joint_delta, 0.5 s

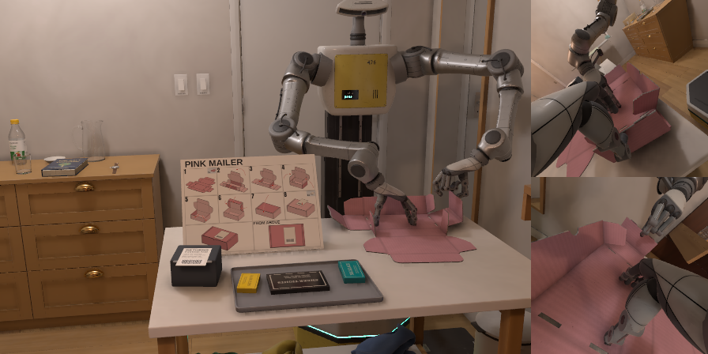R joints 48 26 -58 81 77 -55 -40, 628 0 17, 1 2 -100, 3 100 2, 103, tips 9 -6 133, 25 113 135, 7 113 135, -11 114 131. L joints 80 54 -127 81 6 39 53, 606 199 89, 0 -14 -99, 6 99 -14, 27, tips 15 -22 123, 16 -83 123, 7 -47 80, -11 -44 72. Torso joints 806. Base. Camera 2360 -526 633, -97 6 -25, 6 100 -2

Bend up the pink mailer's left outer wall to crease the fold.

R500492493483501497495501t500500500i500500500m500507500r500501500 L477588511415439633500502t500502499i500501500m500500500r500500500 T499 B500500500
